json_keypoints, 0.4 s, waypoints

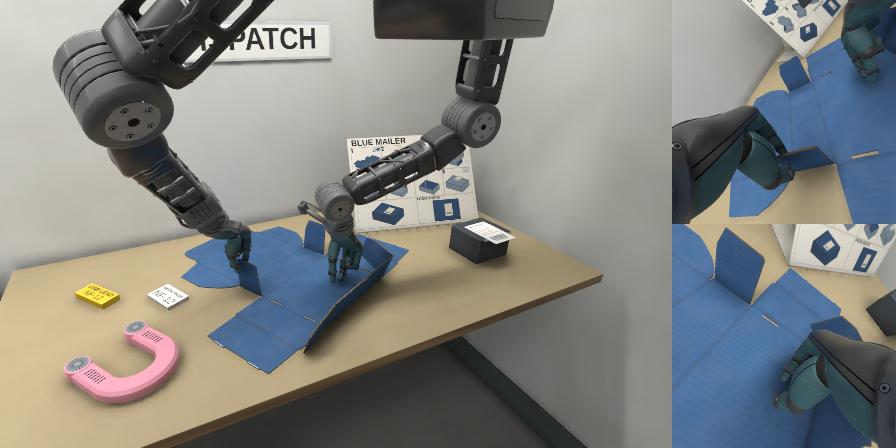R 256 -32 24, -1 34 -94, 3 -94 -34, 9, tips 15 29 125, 15 64 126, 6 44 75, -10 40 66. L 421 131 74, 1 1 -100, -35 94 1, 3, tips 16 -34 123, 16 -59 124, 6 -44 74, -10 -40 65. Base. Camera -262 647 577, 55 -72 -43, -79 -61 0
{"right": {"points": [257.6, -72.7, 137.0, 255.9, -18.7, 28.9, 256.7, -46.2, 19.1], "thumb": [15.0, 29.5, 124.6], "index": [14.9, 63.7, 126.3], "middle": [6.4, 43.6, 74.7], "ring": [-10.1, 40.1, 66.3]}, "left": {"points": [420.5, 129.8, 193.7, 417.2, 141.9, 73.8, 425.0, 120.7, 73.6], "thumb": [15.6, -33.8, 123.1], "index": [16.1, -59.3, 123.9], "middle": [6.3, -43.6, 73.8], "ring": [-10.0, -40.3, 65.5]}, "base": [0.0, 0.0, 0.000]}

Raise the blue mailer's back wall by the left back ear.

{"right": {"points": [256.0, -75.2, 127.8, 253.7, -15.5, 21.9, 254.9, -53.2, 8.2], "thumb": [14.9, 29.7, 124.5], "index": [13.9, 84.7, 127.4], "middle": [6.3, 43.5, 74.7], "ring": [-10.1, 40.3, 66.8]}, "left": {"points": [421.5, 129.8, 194.7, 417.0, 145.2, 74.9, 427.3, 117.3, 74.6], "thumb": [14.6, -29.1, 123.9], "index": [14.9, -64.7, 125.2], "middle": [6.3, -43.5, 74.9], "ring": [-10.0, -40.3, 66.4]}, "base": [0.0, -0.1, 0.000]}
